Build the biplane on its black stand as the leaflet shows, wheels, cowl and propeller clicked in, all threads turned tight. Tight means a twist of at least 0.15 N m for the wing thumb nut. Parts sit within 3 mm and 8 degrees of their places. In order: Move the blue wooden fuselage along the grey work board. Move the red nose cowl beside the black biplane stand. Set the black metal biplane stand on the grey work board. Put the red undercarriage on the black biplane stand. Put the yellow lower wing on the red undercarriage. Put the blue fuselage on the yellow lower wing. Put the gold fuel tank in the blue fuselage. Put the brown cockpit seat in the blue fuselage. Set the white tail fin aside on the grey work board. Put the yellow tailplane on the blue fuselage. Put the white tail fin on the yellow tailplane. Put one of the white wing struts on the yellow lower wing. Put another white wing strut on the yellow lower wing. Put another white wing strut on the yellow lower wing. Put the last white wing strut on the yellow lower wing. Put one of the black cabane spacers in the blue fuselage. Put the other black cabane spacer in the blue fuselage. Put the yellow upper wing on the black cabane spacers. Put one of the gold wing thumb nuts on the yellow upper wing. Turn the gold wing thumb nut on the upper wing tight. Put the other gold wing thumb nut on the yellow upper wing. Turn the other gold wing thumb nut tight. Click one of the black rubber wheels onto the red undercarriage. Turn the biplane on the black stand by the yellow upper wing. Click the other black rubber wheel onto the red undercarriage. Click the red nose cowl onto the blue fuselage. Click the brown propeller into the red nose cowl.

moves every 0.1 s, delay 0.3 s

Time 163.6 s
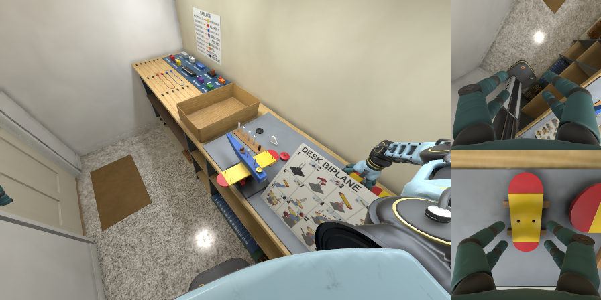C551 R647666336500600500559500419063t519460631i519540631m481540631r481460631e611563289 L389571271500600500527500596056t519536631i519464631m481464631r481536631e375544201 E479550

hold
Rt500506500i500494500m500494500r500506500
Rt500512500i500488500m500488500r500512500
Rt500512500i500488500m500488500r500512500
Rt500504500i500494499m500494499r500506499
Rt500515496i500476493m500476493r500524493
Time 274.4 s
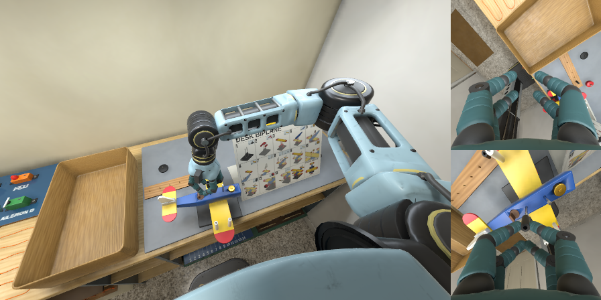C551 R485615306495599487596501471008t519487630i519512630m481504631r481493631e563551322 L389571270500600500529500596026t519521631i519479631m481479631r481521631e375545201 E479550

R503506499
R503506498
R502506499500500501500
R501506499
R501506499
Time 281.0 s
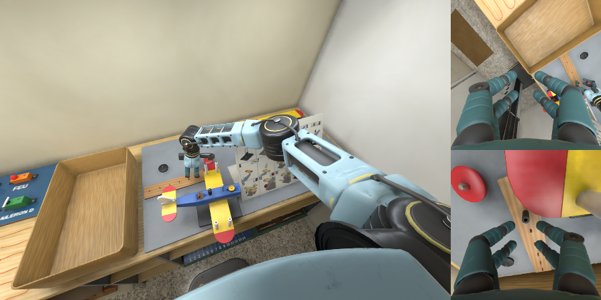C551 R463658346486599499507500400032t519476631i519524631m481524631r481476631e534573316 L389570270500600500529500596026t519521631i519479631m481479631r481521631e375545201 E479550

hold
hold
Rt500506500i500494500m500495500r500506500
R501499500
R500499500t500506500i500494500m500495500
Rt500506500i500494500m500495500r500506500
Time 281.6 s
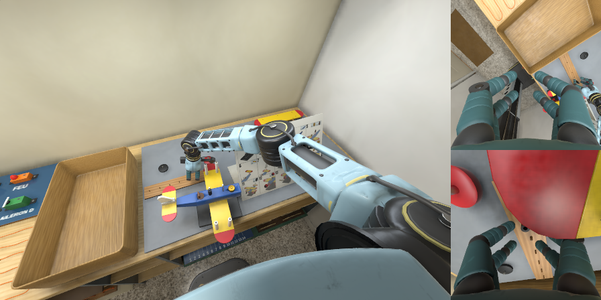C551 R463661346486599499507500400031t519476631i519524631m481524631r481476631e533574315 L389570270500600500529500596026t519521631i519479631m481479631r481521631e375545201 E479550

Rt500506500i500494500m500495500r500506500
Rt500506500i500494500m500495500r500506500
Rt500506500i500494500m500495500r500506500
Rt500501500i500499500m500495500r500506500
Rt500500499m500495500r500506500
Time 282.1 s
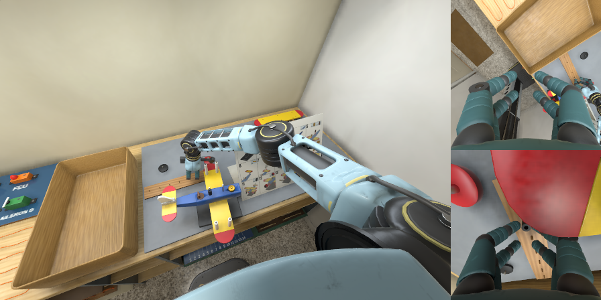C551 R463661346486599499507500400014t519485631i519515631m481517631r481484631e533574315 L389570270500600500529500596026t519521631i519479631m481479631r481521631e375545201 E479550

Ri500499499m500495500r500506500
Rm500495500r500505500
Rm500495500
Rt500502499i500495498m500497498r500503498
Rt500507498i500489496m500492496r500509495
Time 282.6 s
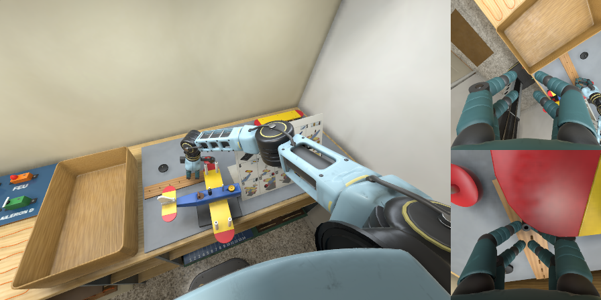C551 R463661346486599499507500400011t519487631i519514632m481509631r481494631e533574315 L389570270500600500529500596026t519521631i519479631m481479631r481521631e375545201 E479550

Rt500510496i500483493m500486493r500515492
Rt500511495i500483492m500485492r500516491
hold
Rr500515492
Rt500510496
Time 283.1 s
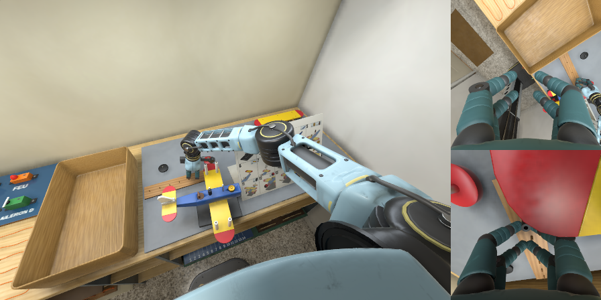C551 R463661346486599499507500400008t519488631i519512631m481507631r481496631e533574315 L389570270500600500529500596026t519521631i519479631m481479631r481521631e375545201 E479550

hold
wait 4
R502487499
R502473499
R504454497
R506441494
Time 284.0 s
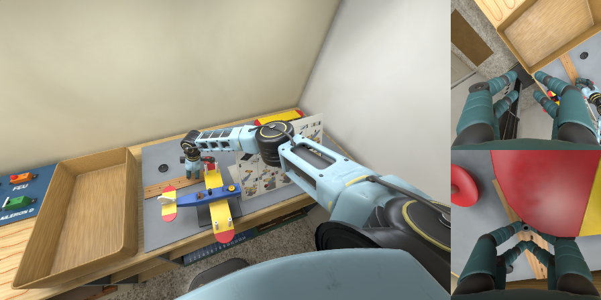C551 R463660346486599499507500400007t519488630i519512631m481507630r481496630e533574315 L390570270500600500529500596026t519521631i519479631m481479631r481521631e375545201 E479550

R508432492500499500500
R509429491
R510429490
R511430488499499500500
R517436481499497500500e524466503 Le499500502
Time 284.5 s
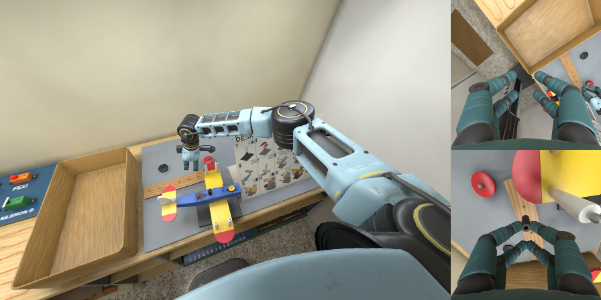C551 R465636344486599500508501400007t519488630i519512631m481507630r481496630e543560321 L389570270500600500529500596026t519521631i519479631m481479631r481521631e375545201 E479550

R525444473499496500500
R536462462499495499500
R544479453499494499500
R548491449499493499500
R548498448499492499500
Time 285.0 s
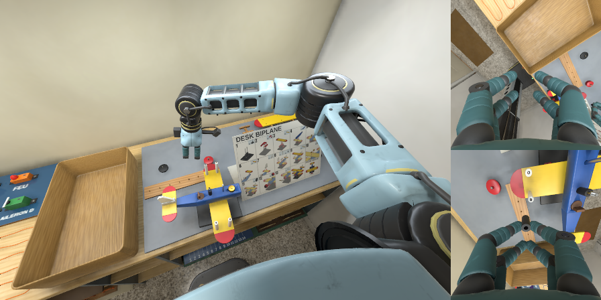C551 R473610335486599499512501401007t519488630i519512631m481507630r481496630e557547322 L390571270500600500529500596026t519521631i519479631m481479631r481521631e376546201 E479550

R542505454499493499500
R533512463499495500500
R521517476
R511519488
R504514496499499499500
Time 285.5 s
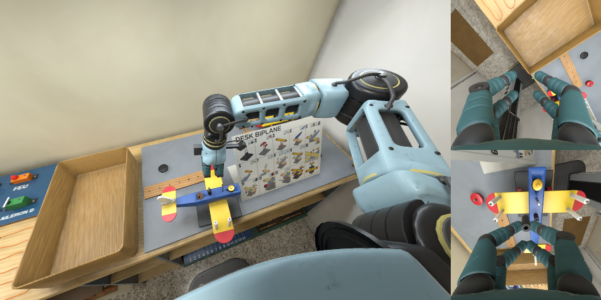C551 R491610314486599499521502402007t519488630i519512631m481507630r481496630e575546319 L389571270500600500529500596026t519521631i519479631m481479631r481521631e375546201 E479550

hold
hold
R501500499
hold
hold
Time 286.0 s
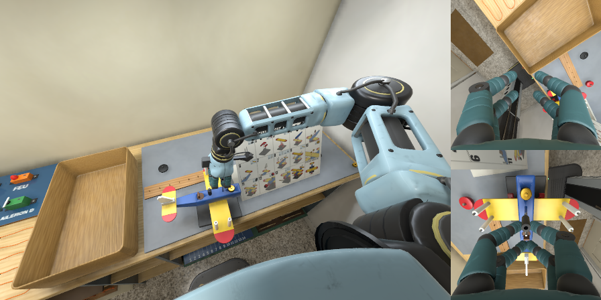C551 R493615312486599497523500403007t519488630i519512631m481507630r481496630e577549318 L389571270500600500529500596026t519521631i519479631m481479631r481521631e375546201 E479550

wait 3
R501500499
hold
hold
R501501500499500500500
R500503500498500500500
R500505500497500500500
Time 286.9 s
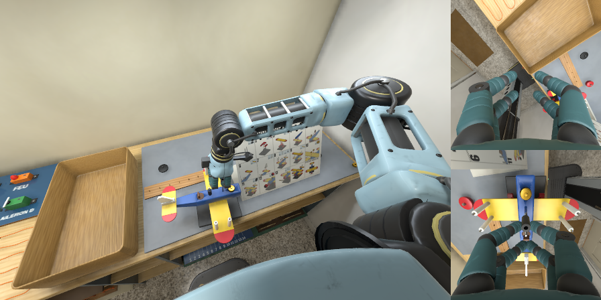C551 R493615312487599497523500403007t519488630i519512631m481507630r481496630e576549319 L389571270500600500529500596026t519521631i519479631m481479631r481521631e375546201 E479550

R501507499
R501507499
R501506499
R501504499
hold
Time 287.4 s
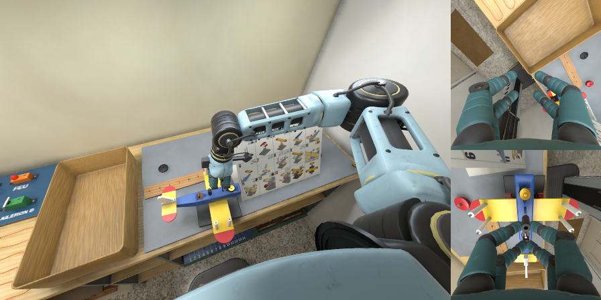C551 R493617312487599494523497403007t519488630i519512631m481507630r481496630e576550319 L389571270500600500529500596026t519521631i519479631m481479631r481521631e375546201 E479550

R501501500
hold
hold
hold
R501504499
R502509499
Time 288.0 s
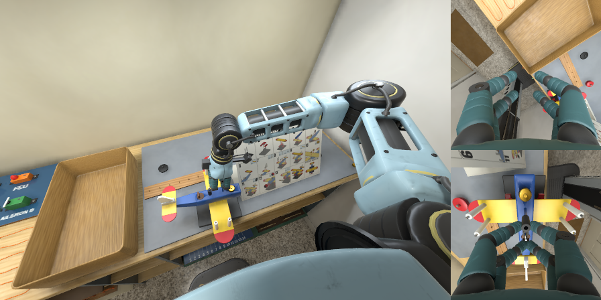C551 R493619312487599494523497403007t519488630i519512631m481507630r481496630e576551319 L389571270500600500529500596026t519521631i519479631m481479631r481521631e375546201 E479550

R502515499
R502519499e496504501
R501520499e496506501
R501518499500500500500e496506501
R502514499
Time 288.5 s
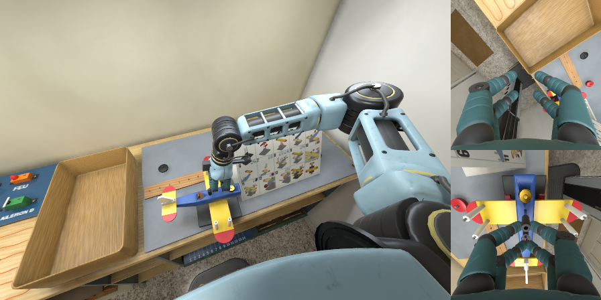C551 R493621312487599494523497403007t519488630i519512631m481507630r481496630e576552319 L389571270500600500529500596026t519521631i519479631m481479631r481521631e375546201 E479550

R502510499
hold
hold
hold
hold
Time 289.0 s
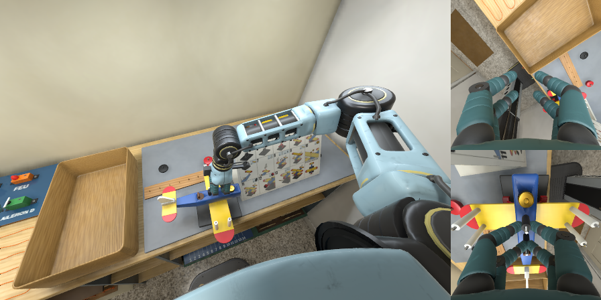C550 R493628312486599494523498403007t519489630i519512631m481508631r481497629e575554319 L389571270500600500529500596026t519521631i519479631m481479631r481521631e375546202 E479550

hold
R501500500500500500500
hold
hold
hold
R501500500500500500500
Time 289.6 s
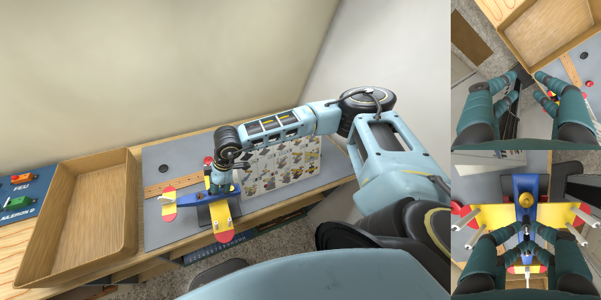C550 R493628312485599494522498402007t519489630i519513631m481508631r481497629e576554319 L389571270500600500529500596026t519521631i519479631m481479631r481521631e375546202 E479550

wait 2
Rm500485492r500512493
R501500499500500500500i500482492
Rm500486492
Rr500511493
Rm500487493
Rr500510494
Rt500505498i500490496m500495497r500504497
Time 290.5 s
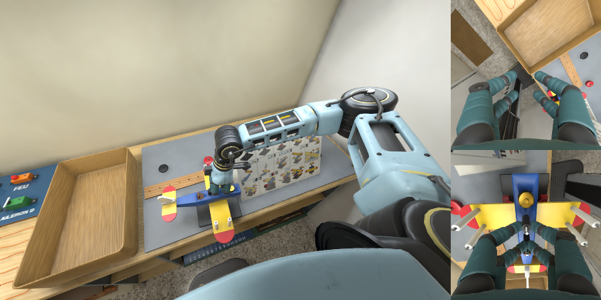C551 R493628312484599494522498402007t519489630i519513631m481508630r481497629e576554319 L389571270500600500529500596026t519521631i519479631m481479631r481521631e375546201 E479550

Rt500501500i500499500m500503500r500497500
Rt500498500i500502500m500506500r500494500
Rt500496500i500504500m500508501r500493501
Rt500491500i500509499m500513501r500485501
Rt500490501i500509500m500511501r500486502
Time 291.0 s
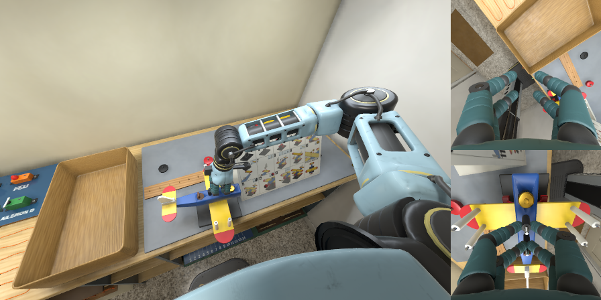C551 R493628312484599494522498402010t519488631i519514631m481510630r481495629e576554319 L389571270500600500529500596026t519521631i519479631m481479631r481521631e375546201 E479550

Rt500494500i500505500r500489501
Rt500498500r500494501
Rm500501500
hold
hold
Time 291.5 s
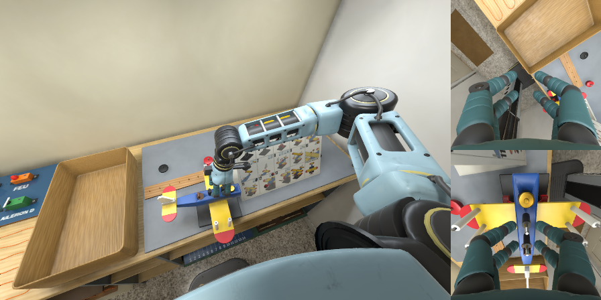C551 R493628312484599494522498402028t519478631i519522631m481523631r481478631e576554319 L389571270500600500529500596026t519521631i519479631m481479631r481521631e375546201 E479550

R501490499500499497500m500499500
R500479500
R498461507503501500500r500501500
R496447517505503504500m500499500
R494439528509504507500
R494440537511506508500
R494446546513507510500
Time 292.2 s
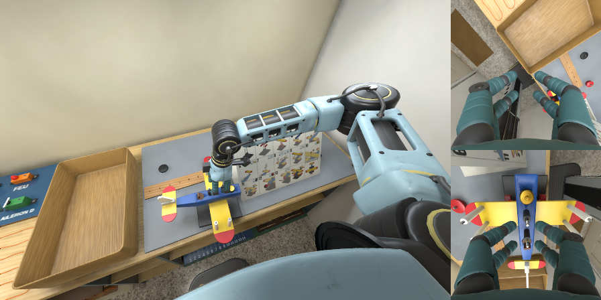C551 R493619314486599496522499402028t519478631i519522631m481523631r481478631e577550319 L389571270500600500529500596026t519521631i519479631m481479631r481521631e375546201 E479550

R496452553515508511500e510485494
R499460559518509512500e512488493
R502467561519509512500
R506482558519509511500
R508495552518508510500
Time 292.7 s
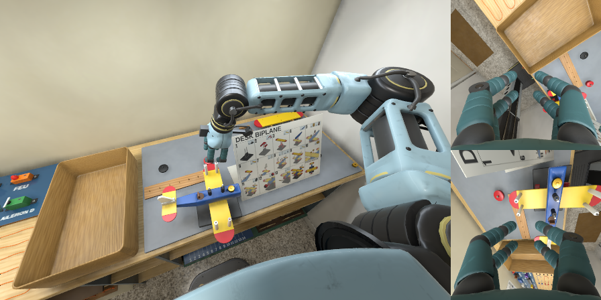C551 R490597330474596513512517402028t519478631i519522631m481522631r481478631e580543317 L389571270500600500529500596026t519521631i519479631m481479631r481521631e375546201 E479550

R509506539514506508500
R507509527510504506500
R505508514506503503500
hold
hold
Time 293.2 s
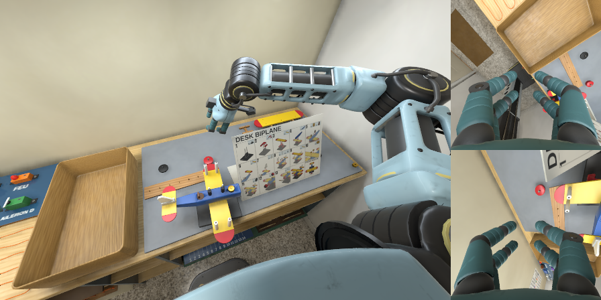C551 R491589356463583542495543410028t519478631i519522631m481522631r481478631e586544314 L389571270500600500529500596026t519521631i519479631m481479631r481521631e375546201 E479550

hold
hold
hold
B499499502
B496496507
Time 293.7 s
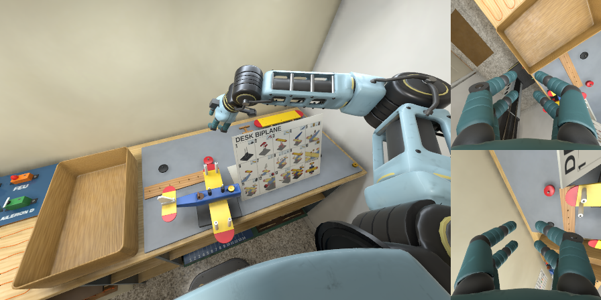C551 R492591359463581546493546412028t519478631i519522631m481522631r481478631e587545314 L389571270500600500529500596026t519521631i519479631m481479631r481521631e375546201 E479550

B493490515
B489485524
B485480532
B481475538
B478470545
B475467553
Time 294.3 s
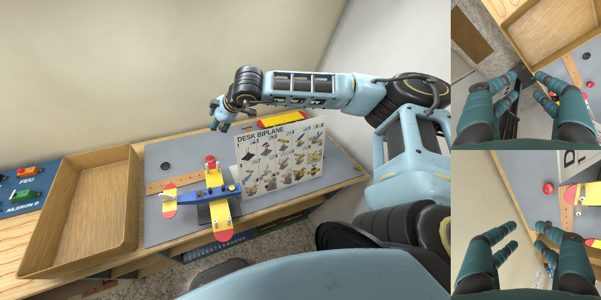C551 R493591358463581546493546412028t519478631i519522631m481522631r481478631e588545313 L390571270500600500529500596026t519521631i519479631m481479631r481521631e378546198 E479550

B473463559
B470459564
B468455569
B467452573
B465450576
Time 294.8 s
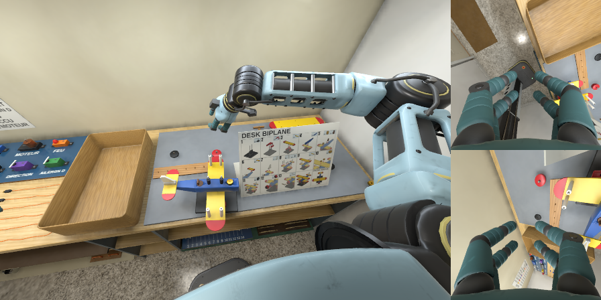C551 R492591359463581546493546412028t519478631i519522631m481522631r481478631e588545315 L390571270500600500529500596026t519521631i519479631m481479631r481521631e379546197 E479550

B464448579
B463447582
B463446583
B463446583
B463446583
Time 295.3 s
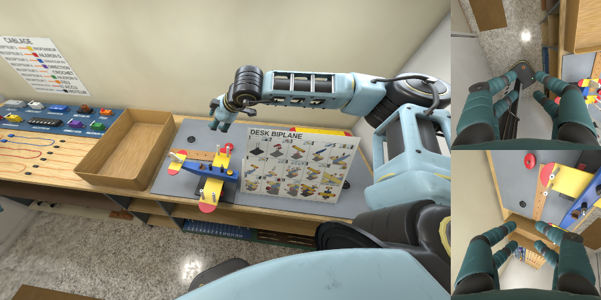C550 R492591359463581546493546412028t519478631i519522631m481522631r481478631e587545315 L389571270500600500529500596026t519521631i519479631m481479631r481521631e379546197 E479550

B463447581
B464448579
B465450576
B467453573
B469456569
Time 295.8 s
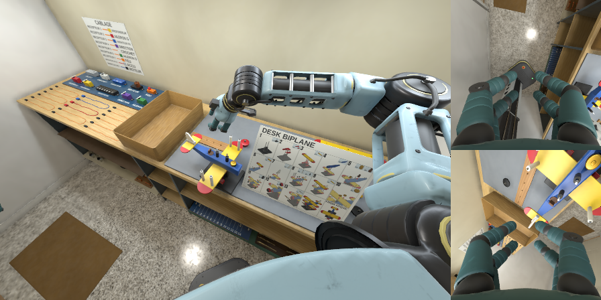C550 R492591359463581546493546412028t519478631i519522631m481522631r481478631e587545314 L389571270500600500529500596026t519521631i519479631m481479631r481521631e375546202 E479550

B471459564
B473462558
B476467551
B479471545
B482476538
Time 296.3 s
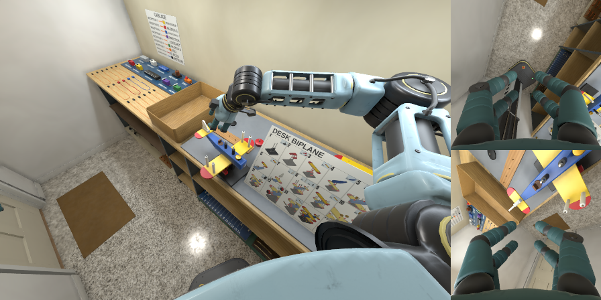C550 R492591359463581546493546412028t519478631i519522631m481522631r481478631e587545315 L389571271500600500529500596026t519521631i519479631m481479631r481521631e377546199 E479550

B485481531
B489486523
R499499499 B493491515
B496496506
hold
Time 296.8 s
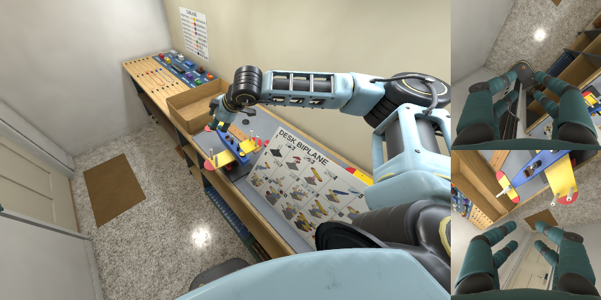C550 R492591359463581546493546412028t519478631i519522631m481522631r481478631e586545314 L389571271500600500529500596026t519521631i519479631m481479631r481521631e375546201 E479550

hold
hold
hold
hold
hold
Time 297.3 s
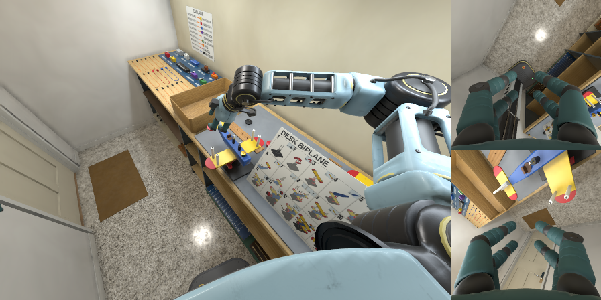C551 R492591359463581545493546412028t519478631i519522631m481522631r481478631e587545314 L389571270500600500529500596026t519521631i519479631m481479631r481521631e375546201 E479550

hold
hold
hold
R501503499e499503500 L501503499e500503501
R501509499e499510500 L501509499e500510501
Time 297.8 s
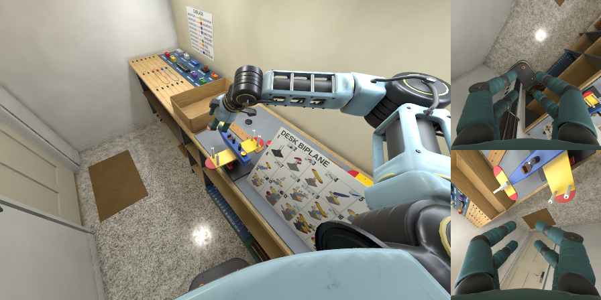C551 R492591359463581546493546412028t519478631i519522631m481522631r481478631e587545314 L389571270500600500529500596026t519521631i519479631m481479631r481521631e375546201 E479550

R501518499e499520500 L501518499e500519501
R501526499e499528501 L501526499e500527501
R501532499e499531501 L501532499e500530500
R501535499e500532501 L501535499e500531499
R501532499e500529501 L501531499e500529500
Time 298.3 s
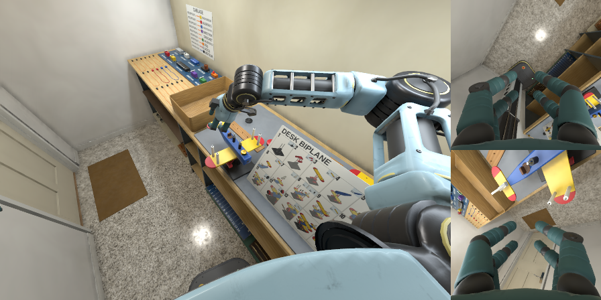C551 R492590359463581546493546412028t519478631i519522631m481522631r481478631e587546314 L389570270500600500529500596026t519521631i519479631m481479631r481521631e375546201 E479550

R501527499e499527500 L501527499e500527501
R501523499e499526500 L501524499e500526501
R501519499e499525500 L501520499e500525503
R501512499 L501512499e499517503
hold
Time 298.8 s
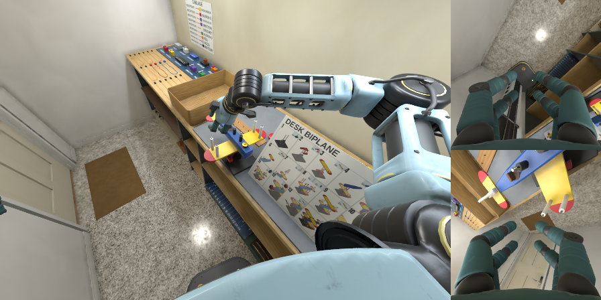C551 R492592359463581546493546412028t519478631i519522631m481522631r481478631e587546314 L389572270500600500529500596026t519521631i519479631m481479631r481521631e375547201 E479550

hold
hold
hold
hold
hold
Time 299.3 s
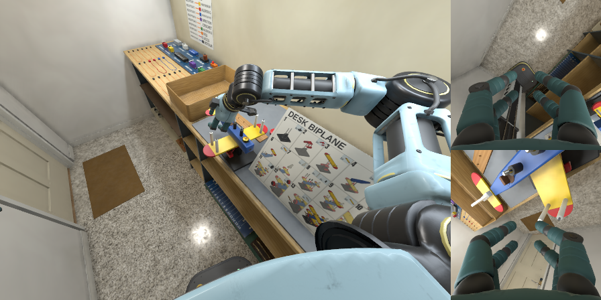C551 R492591359463581546493546412028t519478631i519522631m481522631r481478631e587545313 L389571270500600500529500596026t519521631i519479631m481479631r481521631e375546201 E479550

B498497503
B496493508
B495491510
hold
hold
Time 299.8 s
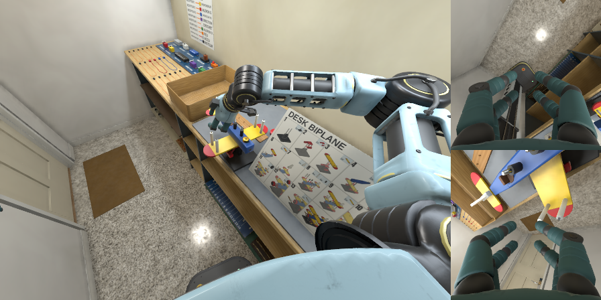C551 R492591359463581545493546412028t519478631i519522631m481522631r481478631e587545313 L389571270500600500529500596026t519521631i519479631m481479631r481521631e375546202 E479550

hold
hold
R499500499
hold
hold
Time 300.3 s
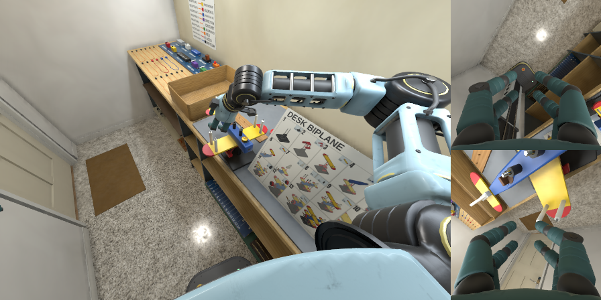C551 R492591359463581545493546412028t519478631i519522631m481522631r481478631e587545313 L389571270500600500529500596026t519521631i519479631m481479631r481521631e375546201 E479550

hold
hold
hold
hold
hold
